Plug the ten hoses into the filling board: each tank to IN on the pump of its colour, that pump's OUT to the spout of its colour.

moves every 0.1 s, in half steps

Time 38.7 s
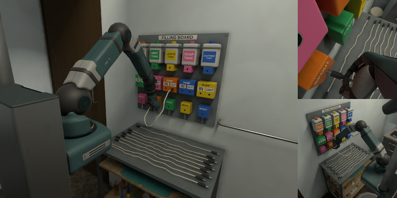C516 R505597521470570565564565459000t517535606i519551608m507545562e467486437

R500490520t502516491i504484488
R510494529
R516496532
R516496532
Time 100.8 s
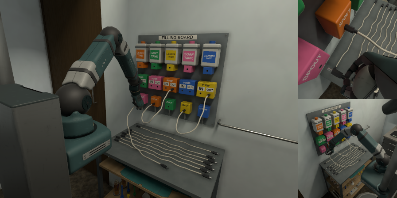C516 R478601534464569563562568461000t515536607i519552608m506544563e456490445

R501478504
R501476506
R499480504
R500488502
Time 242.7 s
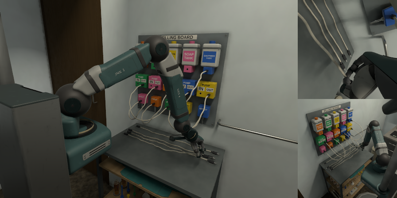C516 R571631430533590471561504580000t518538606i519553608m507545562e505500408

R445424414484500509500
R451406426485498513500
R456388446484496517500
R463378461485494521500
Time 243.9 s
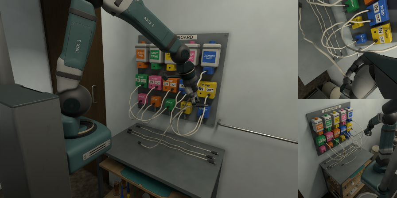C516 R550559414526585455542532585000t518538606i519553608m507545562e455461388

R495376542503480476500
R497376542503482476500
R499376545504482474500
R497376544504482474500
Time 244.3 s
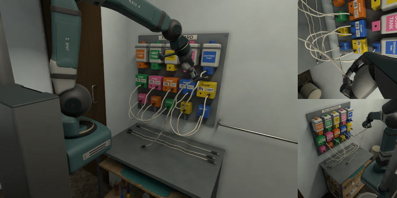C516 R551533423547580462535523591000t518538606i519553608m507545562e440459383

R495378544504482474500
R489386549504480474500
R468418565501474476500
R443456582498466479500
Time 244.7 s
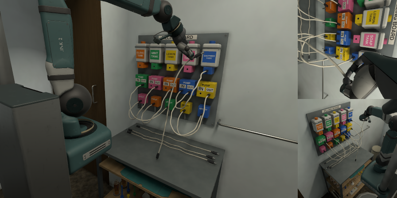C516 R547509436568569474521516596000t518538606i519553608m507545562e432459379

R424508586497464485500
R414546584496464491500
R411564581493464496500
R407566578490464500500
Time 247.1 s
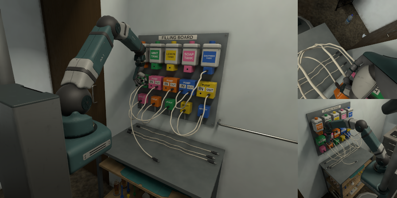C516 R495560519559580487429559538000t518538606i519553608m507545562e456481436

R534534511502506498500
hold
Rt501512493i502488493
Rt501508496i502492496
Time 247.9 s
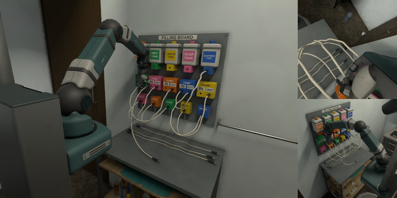C516 R498563520559579486430559540000t518537607i519553608m507545562e458483438

hold
R501496504
R500494510
R502496511
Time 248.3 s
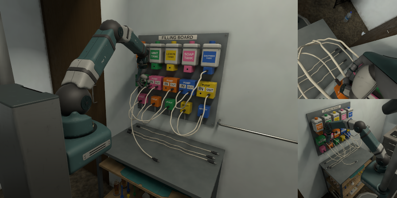C516 R498562521559580486430559539000t518537607i519553608m507545562e458484439

R504500509
R506498510500500500500
R506500510
R505500507
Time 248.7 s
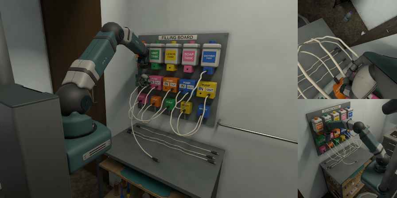C516 R499562523559580486430559539000t518537607i519553608m507545562e459486440

hold
Rt501509495i502492495
Rt501508496
hold
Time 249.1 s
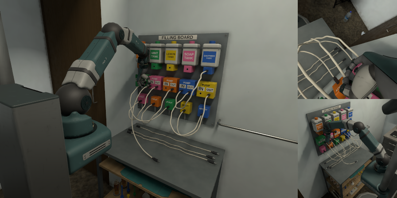C516 R499562523559580486430559539000t519537607i521553608m507545562e459486441

hold
hold
hold
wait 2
R504502501507496497500
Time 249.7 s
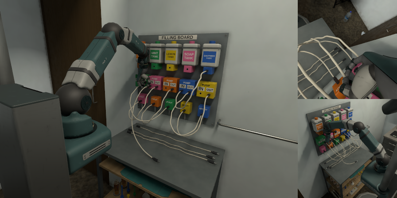C516 R499562523559579486430559539000t519537607i522553608m507545562e459486441

R508504502514494493500
R512502511511496494500t500509495
R516500522t500510494i499490494
R517504526t500512493i500489493
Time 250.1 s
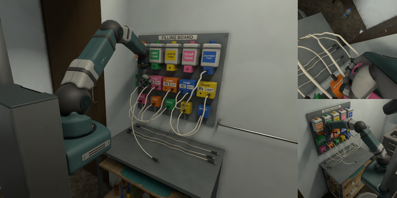C516 R501562524562578493430559541000t519537607i522553608m507545562e459485439

R515504524t500513492i500488492
R516504522t500511494i500490494m500500501
R515502524m500500502
R515502526
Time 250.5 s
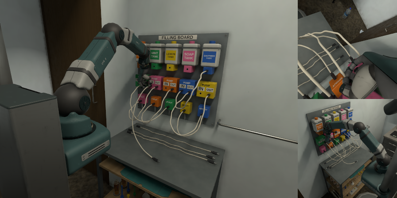C516 R502563526562578493430559541000t519537606i521553608m507545563e460487441

R513502525t500512494i500489494m500500502
R513500523
R514500521t499513494i500488493
R511500515
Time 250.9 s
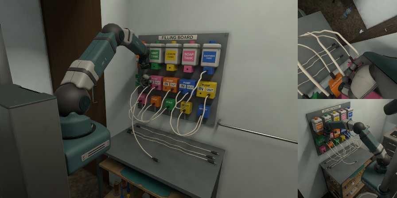C516 R502562527562578493430559541000t523538606i520554609m507545565e460488441

R505502503t497514492i502486491m500500499
R501502496
R497502493
R497500493t497515491i503485490m500500499
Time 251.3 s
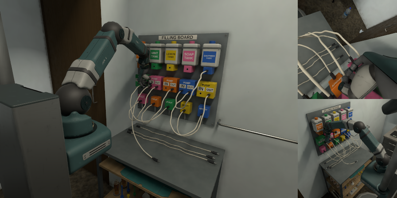C516 R501563526562578494430559541000t523539606i519554609m507545564e459485440

Ri503484489
Rm500500499
hold
hold
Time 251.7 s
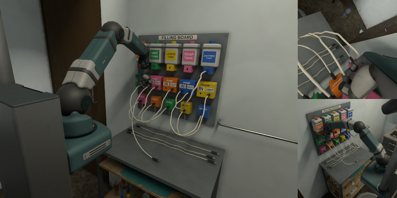C516 R501563526562578493430559541000t522539606i519554609m507545563e459485440

Rt497510493i502490492m500500502
Rt496500498i500500497m500499507
Rt496493501i499507499m500499509
Rt496492502i499508500
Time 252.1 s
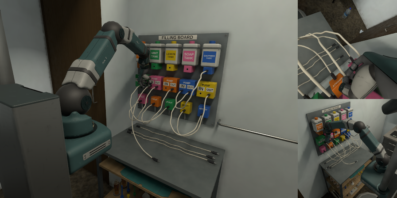C516 R501563525562578493430559541000t520537606i519556607m507544570e459485439

Rt497493501i499507501m499500505
R500502500t498497499i499503500
Rt500500499
R498498498
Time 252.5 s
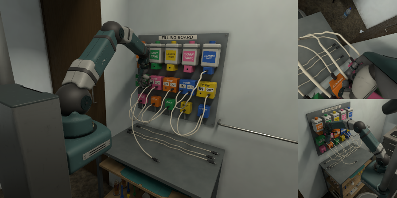C516 R501563525562578493430559541007t517531606i518563608m506543574e459485439

R485484495500498500500
R468468485500496500500
R457446462502498500500
R453432441
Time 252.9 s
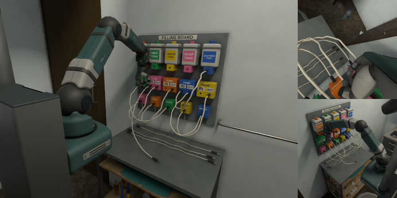C516 R496557522562578494430558541006t518532606i518563608m506543574e456480434

R457428425502504500500
R464432419502508502500
R470440414503514503500
R473448406503518503500
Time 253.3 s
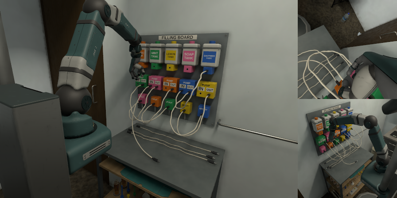C516 R488543505561579494432557546006t518532606i518563608m506543574e449467417

R477460399503522505500
R482472394503528505500
R486482393505534505500
R489490391505536505500
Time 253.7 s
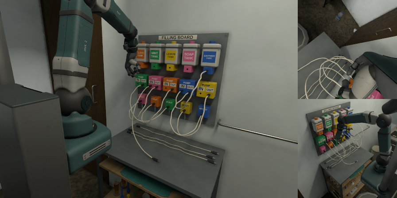C516 R483537484557581486440553560006t518532606i518563608m506543574e442460395

R491496392505538507500
R495504399505538507500
R504518413505538505500
R512534427507538504500
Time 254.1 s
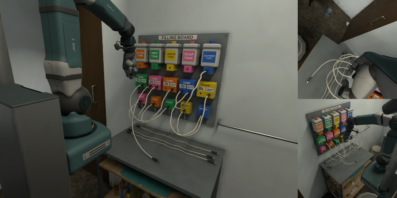C516 R481537464550584476454548574006t518532606i518563608m506543574e435459378

R523552442507538504500
R531568453509538504500
R537580463510538502500
R542586468510536500500
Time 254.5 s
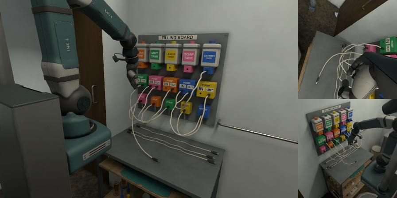C516 R486551452539587469478541588006t518532606i518563608m506543574e432459375

R542590468510536500500
R542592468510538500500
R544592468510538502500
R543592470510538502500
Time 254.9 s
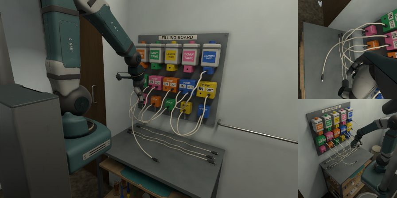C516 R494570445529590466503535594006t518532606i518563608m506543574e437459382

R543596470510536502500
R543598472508534502500
R542602478510530500500
R535606487513526497500
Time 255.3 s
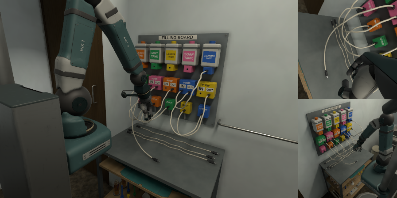C516 R502590440518592466526529592006t518532606i518563608m506543574e451461395

R529610498513520495500
R525610509514512493500
R521610517515508489500
R516612522517504485500
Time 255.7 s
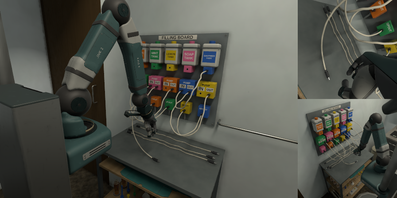C516 R507613441519594473537519591006t518532606i518563608m506543574e472472412

R513612523517502485500
R513610525517502485500
R511596523517502487500
R508578518512502490500
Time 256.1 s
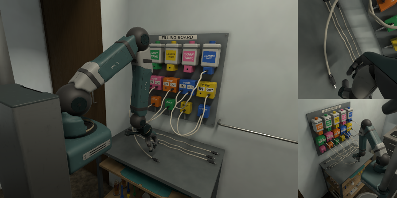C516 R510635446527595483541504591006t518532606i518563608m506543574e488494428

R504546511508500493500
R501518506
hold
hold
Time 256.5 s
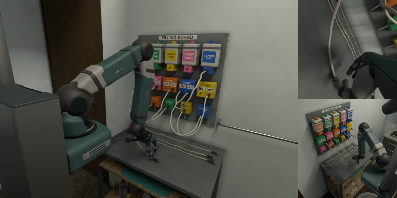C516 R511641448530594486541500591006t518532606i518563608m506543574e492502431

R497526505500498500500
R492552510500496500500
R490554510500496500500
R490538508
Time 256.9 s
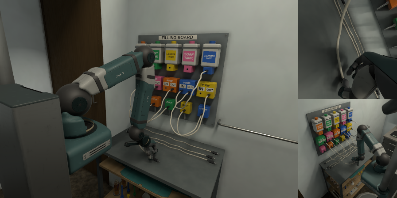C516 R510649449530594487539500592006t518532606i518563608m506543574e494510435

R493518505500498500500
hold
hold
R500502500
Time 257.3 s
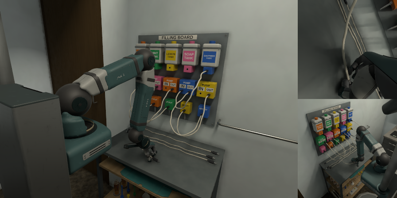C516 R509651450530594487538500592006t518532606i518562607m506543574e494512437

Rt500505500i501496501
hold
Ri501496500
Ri500495500
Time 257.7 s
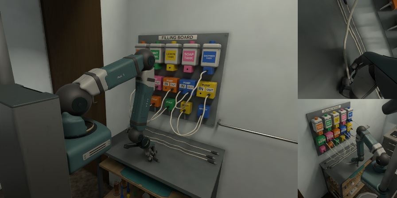C516 R509651450530594487539500592000t518536606i519559607m506543574e494512437

hold
Rt500496500i500496501
Ri501496500
Ri501495500
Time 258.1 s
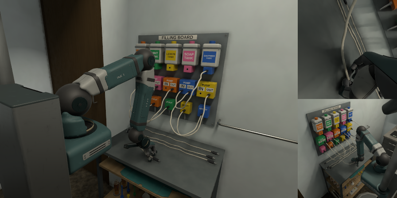C516 R509651450530594487538500592001t518533606i519554607m506543574e494512437

hold
Ri500496500
Ri500496500
hold
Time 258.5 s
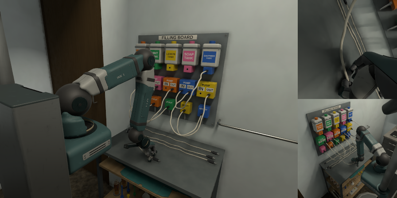C516 R509651450530594487538500592000t518532607i519551608m506543574e494512437

Rt500501500i500500501
Rt500507497i501495497m500500498
Rt501513494i502490493m500500497
Rt501517491i503486490m500500497
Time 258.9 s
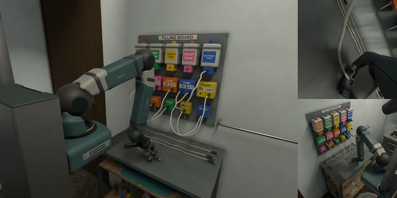C516 R509651450530594487539500592000t518534606i519551607m506543573e494512437

Rm500500497
R498494498m500500497
R499486496m500500497
R499472496t501513493i502487492m500500497
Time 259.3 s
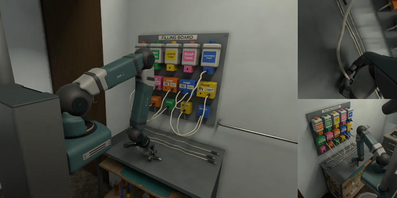C516 R509649449530594487539500592000t518535606i520551607m506544568e493511436

R497460495t501509496i502491495m500500497
R497446493t500506497i501493497m500500497
R497442493m500500497
R497460495m500500497
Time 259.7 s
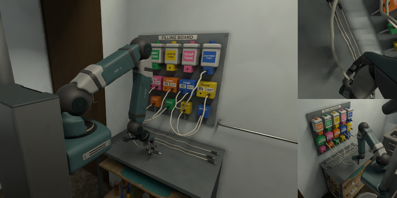C516 R508639448530594487539500592000t518535606i519551607m506544565e490500432

R498484498t501507497m500501498
hold
Rm500501499
hold
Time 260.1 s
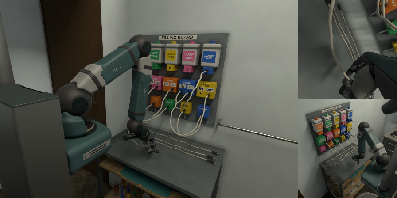C516 R508637448530594487539500592000t518535606i519551608m506545563e489498431

hold
R499466494490492500500
R498432489479484502500
R495414485475478503500t501508496i502491495
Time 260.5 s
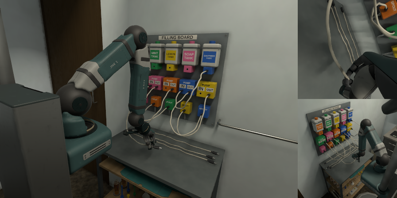C516 R508629446531593481532509594000t518535606i519551608m506545563e485490427

R495412485472476504500
R498408483473474502500t501510495i502490494
R496402481473472500500t501512494i502489493
R494396478478470499500t502513493i503487492
